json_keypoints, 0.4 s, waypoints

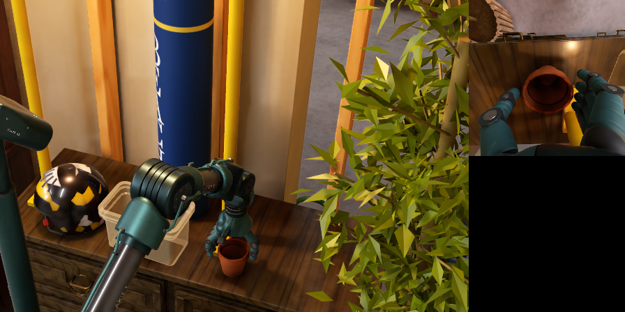R 432 521 84, 0 0 -100, -90 44 0, 98, tips 0 -58 144, 35 56 146, 12 57 146, -12 58 146, -35 56 147. Camera 242 -829 1437, 11 79 -60, 99 -10 4
{"arm": {"points": [431.9, 520.8, 203.9, 485.1, 494.7, 84.1, 379.6, 547.0, 83.8], "thumb": [0.0, -58.5, 144.4], "index": [34.5, 56.4, 146.4], "middle": [11.5, 56.9, 146.3], "ring": [-11.5, 58.0, 146.3], "little": [-34.5, 55.9, 147.0]}}

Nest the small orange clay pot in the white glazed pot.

{"arm": {"points": [431.6, 521.0, 202.3, 477.6, 498.4, 82.5, 386.5, 543.5, 82.1], "thumb": [0.0, -50.4, 144.4], "index": [34.5, 47.1, 146.4], "middle": [11.5, 46.9, 146.3], "ring": [-11.5, 47.4, 146.4], "little": [-34.5, 48.2, 146.4]}}
